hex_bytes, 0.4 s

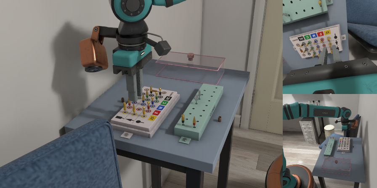R -31 357 677, 0 100 0, -43 0 -90, 17. Camera 442, -2 47 88, 100 5 0

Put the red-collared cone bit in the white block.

BDE809806800800800D74
